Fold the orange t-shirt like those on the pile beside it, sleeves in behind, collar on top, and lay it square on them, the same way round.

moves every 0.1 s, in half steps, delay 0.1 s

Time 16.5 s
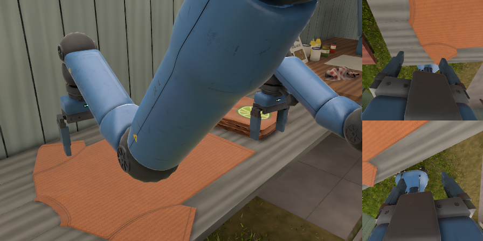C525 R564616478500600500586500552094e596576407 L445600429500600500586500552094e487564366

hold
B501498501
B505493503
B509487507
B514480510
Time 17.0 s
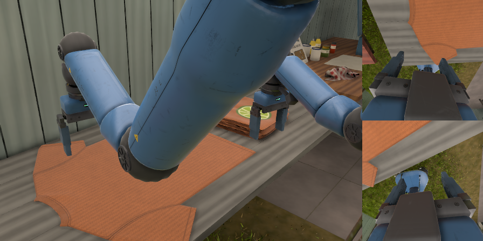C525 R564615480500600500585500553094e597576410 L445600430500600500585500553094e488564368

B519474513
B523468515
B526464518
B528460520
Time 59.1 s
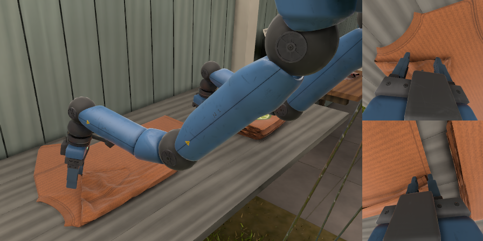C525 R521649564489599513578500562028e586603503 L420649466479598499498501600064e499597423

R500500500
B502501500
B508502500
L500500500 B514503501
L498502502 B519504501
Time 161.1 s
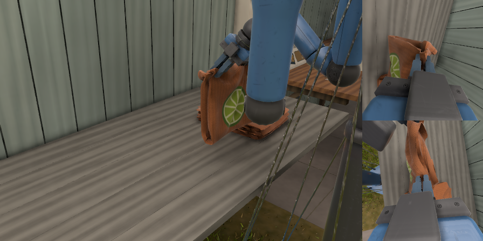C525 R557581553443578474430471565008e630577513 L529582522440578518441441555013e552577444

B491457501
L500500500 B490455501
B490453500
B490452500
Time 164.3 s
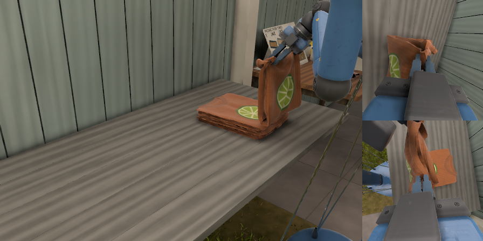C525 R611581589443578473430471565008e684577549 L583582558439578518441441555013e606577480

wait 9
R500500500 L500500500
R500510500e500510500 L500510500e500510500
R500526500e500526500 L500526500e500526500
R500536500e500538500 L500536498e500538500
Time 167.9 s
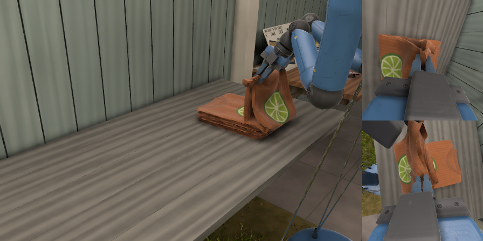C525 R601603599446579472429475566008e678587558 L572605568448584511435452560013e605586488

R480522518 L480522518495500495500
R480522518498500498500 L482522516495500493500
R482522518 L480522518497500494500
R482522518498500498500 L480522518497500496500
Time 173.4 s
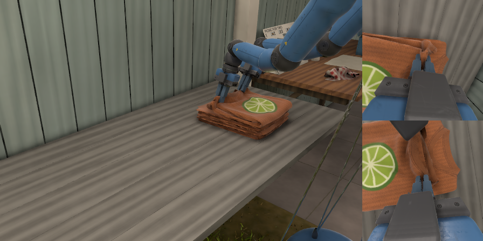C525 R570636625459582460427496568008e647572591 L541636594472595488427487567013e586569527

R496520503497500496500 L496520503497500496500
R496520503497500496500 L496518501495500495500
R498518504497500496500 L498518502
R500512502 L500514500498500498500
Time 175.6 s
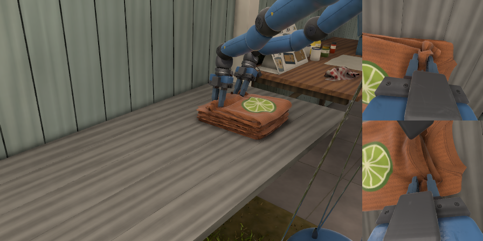C525 R568641627467582453427510568025e637560601 L540642595487596475427508568025e575544547

hold
hold
L500498500e503518490
R500500500e504514497 Le509542479
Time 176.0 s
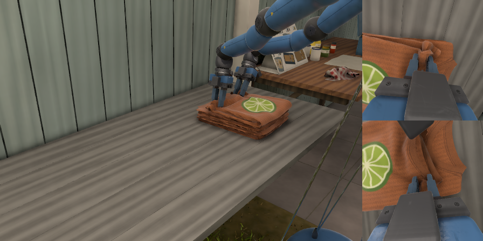C525 R568641627467582453427510568025e637560601 L540642595487596474427508568025e575544547

Re507526493 Le511554475
Re509536489 Le511556477
Re512544487 Le509558479
R500498500e512550487 Le508560481
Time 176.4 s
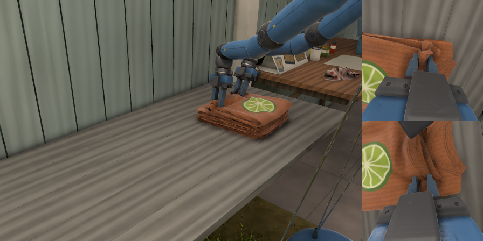C525 R568641627467582453427510568025e638565600 L540642595487596475427508568025e577555542

Re509550489 Le506558485
Re509550491 L500498500e506554487
Re507548493 Le503552490
Re505544495 Le503546492
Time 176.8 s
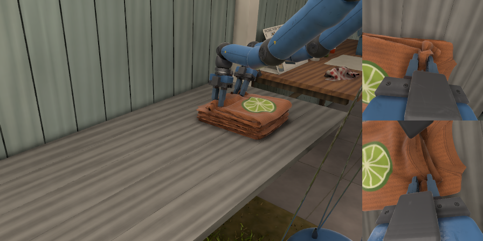C525 R568641627467582453427509568025e641579597 L540641595487596475427508568025e579571538

R500500498e504540497 Le502540496
Re502534498 L500502500e500534498
R500500500e502526500 Le500526498
R500502500e500518500
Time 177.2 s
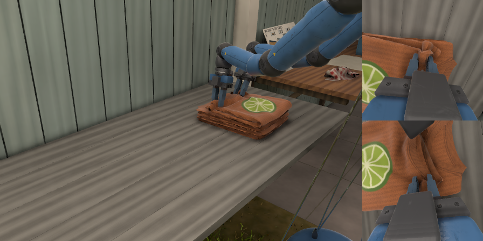C525 R568641627467582453427510568025e642585596 L540642595487596475427508568025e579577537

Re500510500
hold
hold
R496500501500500500506 L496502503498500500506
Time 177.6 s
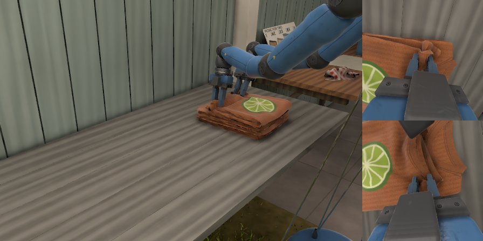C525 R568641627467582453427510568025e642588596 L540642595487596474427508568025e579580537

R493500505500502502512 L491504509498500500512
R493502505 L491504509
R493502505502500502519 L493502505502500500518
R493500505 L493500505504500502500
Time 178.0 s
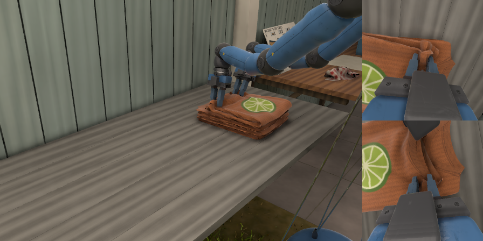C525 R567641627466581453427509568029e641587597 L539642597487596474427509568033e578577539

R496500503504500502514 L494500503504500502509
R496500503 L496500503502500502500
R496500503502500502506 L496500503502500502507
R495500505 L495500505
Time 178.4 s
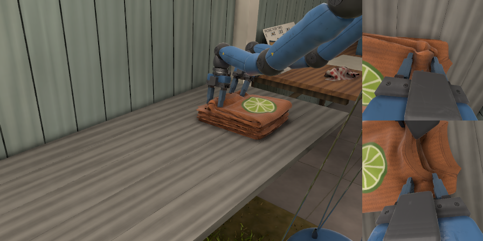C525 R565641629464582454427506568056e641587597 L537642598486596476427506568056e578577539

R496500503502500500507 L495500505500500502506
R496500503 L495500505
R496500503500500502506 L496500503502500500506
R493500505500500502500 L494498503
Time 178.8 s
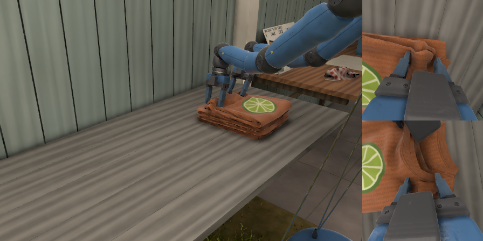C525 R564641630464582455427505568069e640586598 L536642599485596476427505568068e577576540

R493500505502500500507 L496500503502500500507
R496500503502500500500 L495500505
R496500503 L495500505
R495500505 L495498505500500502500
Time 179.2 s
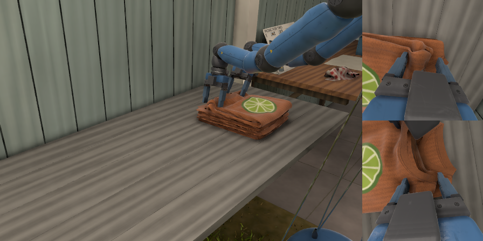C525 R563641631464582455427505568076e639584599 L535642600485596477427505568076e576574541

R496500503 L496500503
R498500502
R498500502502500502500
hold
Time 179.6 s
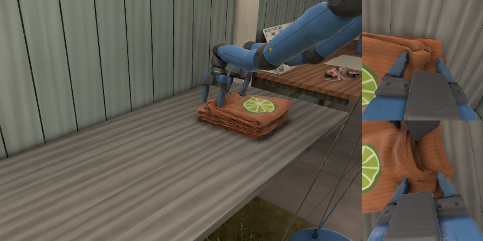C525 R563641631464582455427505568076e638584600 L534642600484596477427504568076e576573542

R500500500
R500496500 L500496500
R500484498502496502500 L500484500502496502500
R500468498504494502490 L498470500504492502490
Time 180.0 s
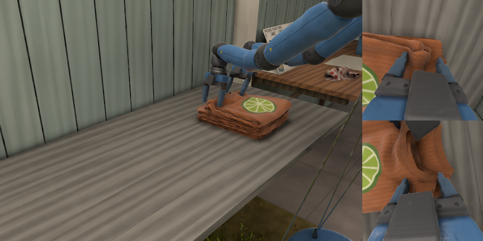C525 R563641631463582456427504568076e639584599 L534641600484596477426504568076e576573542

R500456502506496501500 L498458502506496501500
R497452506508498501467 L496452503508498501467
R493460507508500499500 L491460507508500501500
R489472511506500499460 L487472510506500499460
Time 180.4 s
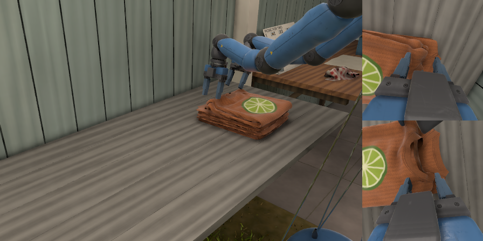C525 R562630632464584460425499566047e639584598 L533631601483597482424499565046e576576540

R486484514506500499471 L484484514506500499473
R484494518508500499474 L484492516508500499476
R481500520508500499500 L484500516508500499500
R481504520508500499500 L484504514508500499500
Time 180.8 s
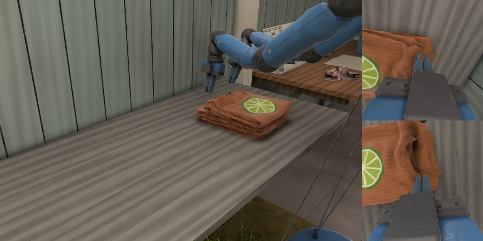C525 R559629636464586464425496566004e636582600 L530629604484598487424497565005e575574540

R486508516508500497500 L486510512506500499500
R490514513507500495500 L489516511506500497500
R493522509507500495500 L493522507507500495500
R500532504507500495500 L498530502505500495500
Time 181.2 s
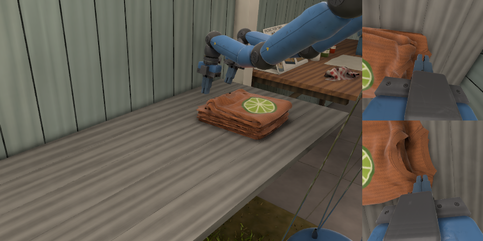C525 R556632639467589469425495565004e632578602 L527633607487599492424495565005e572572541

R504532499504502497500 L504532497504502497500
R511528495504502497500 L509528493504502497500
R518518488 L516520488
R523510481 L520508484
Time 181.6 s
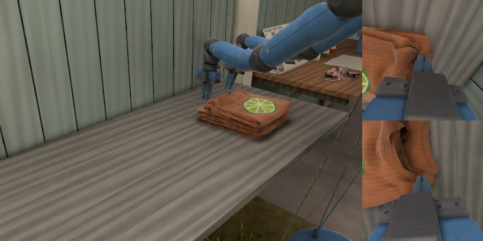C525 R558638638469591472425495566004e634580599 L528639606489599495425495566005e573575538

R525504477500500498500 L525504481
R527502477499500496500 L523502479498500498500
R525504479497500496500 L521504480497500496500
R518508484496500498500 L516506486497500496500
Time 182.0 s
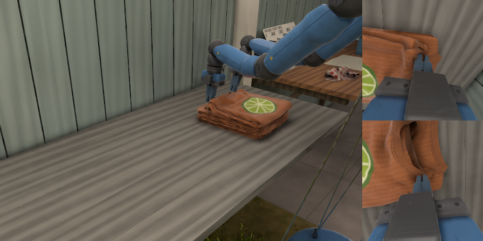C525 R563639633471591471425497566004e638586595 L533640602491599494425497566005e576581534

R511512489496500498500 L511512489
R507516493497500496500 L507516495496498498500
R502516498 L504516499
R500514500 L500514500500500498500
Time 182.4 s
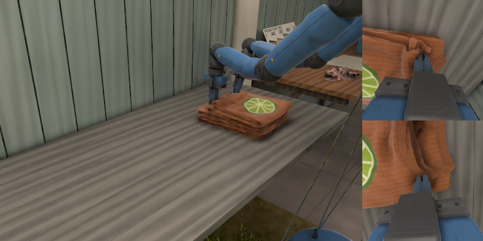C525 R565642632473591469425500566004e638587595 L535643600493599492424500565005e576581534

R500512502 L498514500
R498510502 L498512500
R500508502
R500508500
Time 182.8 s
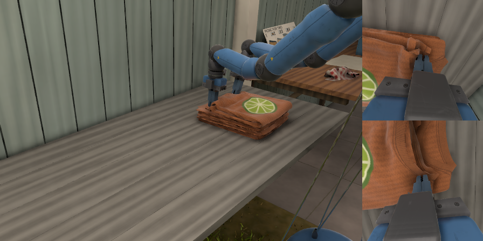C525 R565644632473591469425500566004e638586595 L535645600493599492424500565005e576581534

hold
hold
hold
hold
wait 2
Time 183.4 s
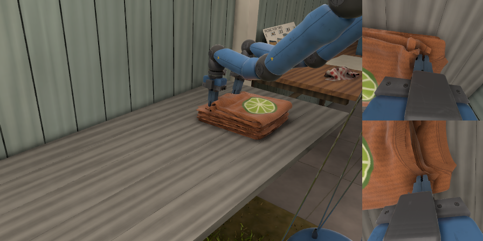C525 R565644632473591469425500566004e638586595 L535645600493599492424500565005e576581534

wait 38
R498506502 L498506504
R496506503 L493506505
R493506505 L491506507500500502500
R493506507 L489504509502500502497
R491506507 L487504510
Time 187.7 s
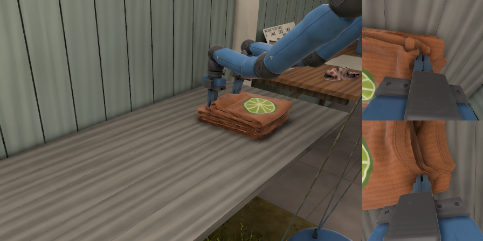C525 R564644632473591469425500566004e637585596 L534645601493599492424500565005e575579536

R491506507 L487506510502500502500
R491506507 L486504512502500502509
R491504507 L484504512502500502500
R491504507 L484504512502500502500
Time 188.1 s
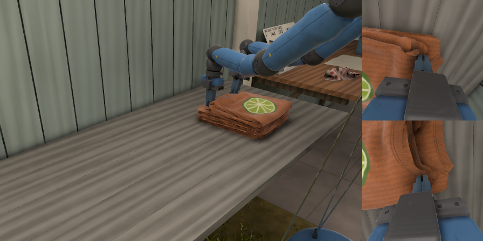C525 R563644634473591469425500566005e636583597 L532645603492599493424498565000e573576538

R491506507 L484502512502500502500
R491504507 L486502512502500502500
R491504507 L489502511502500502500
R491504505 L489502511502500502500
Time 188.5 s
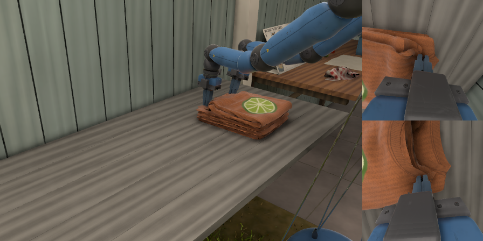C525 R561644635473591469425501566004e634582598 L529645605491599494424497565005e572573540

R493502505 L489502509502500502500
R494502503 L491500507
R496502503 L491500507
R496502503
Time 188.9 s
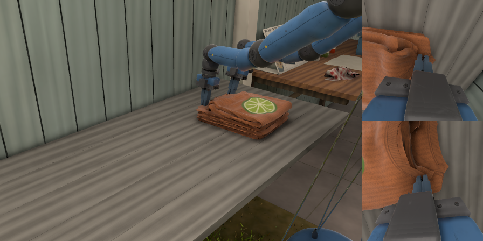C525 R560644636473591469425501566004e633580600 L527646607490599495424495565005e570570542

hold
hold
hold
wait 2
R500480504503500504500 L500478502505500505505
